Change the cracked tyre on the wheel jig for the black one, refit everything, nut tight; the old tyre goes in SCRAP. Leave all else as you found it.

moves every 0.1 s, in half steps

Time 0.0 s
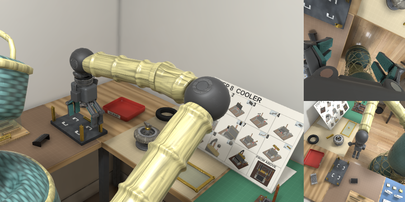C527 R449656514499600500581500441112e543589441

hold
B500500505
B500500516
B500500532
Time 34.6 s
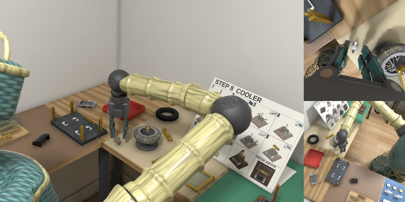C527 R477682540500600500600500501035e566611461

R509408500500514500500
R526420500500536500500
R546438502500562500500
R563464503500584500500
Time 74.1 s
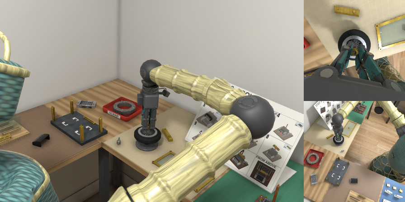C527 R506673541499600500520500402018e574601443

R498518501
R500512500
hold
hold
R500504500500500500519
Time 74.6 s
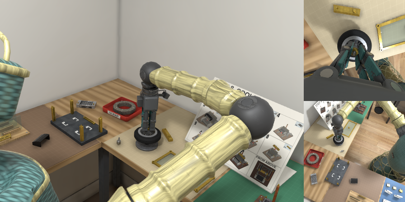C527 R506675541499600500520500402018e574601443

hold
hold
hold
R497492499
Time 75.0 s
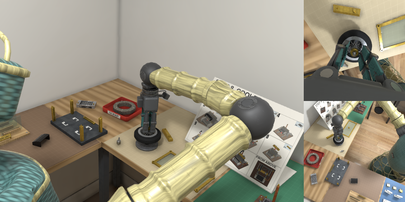C527 R506676541499600500520500402037e574602444

R497482499
R497466499499498498500
R496452500500494500500
R485454500500480500503
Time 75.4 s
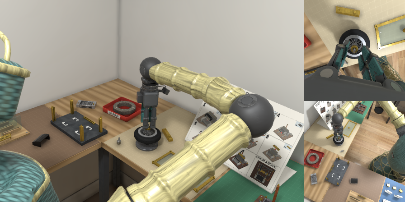C527 R506669541500600500522500402037e573599443

R467470499500456500500
R447486499500432500505
R433496496499412498500
R426502495499400498504
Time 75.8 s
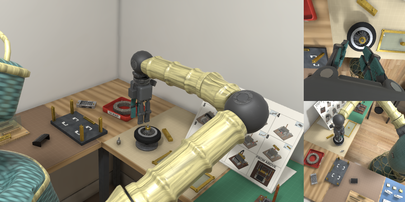C527 R496665541500600500565500424044e570599447

R422510497500396500500e480524545
R428524499498404501503
R438546498498418501500
R454562498500440500500
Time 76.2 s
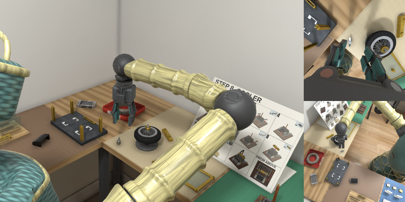C527 R480670540500600499599500486052e565604457

R475572498501468502500
R490564498501488502500
R498544501
R497522499500500500500
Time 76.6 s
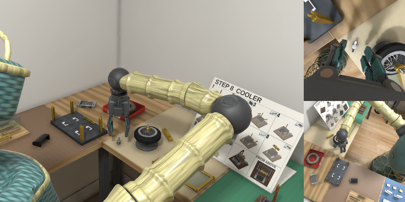C527 R477684540500600499600500502052e565610461

R499508498
R500502500
hold
hold
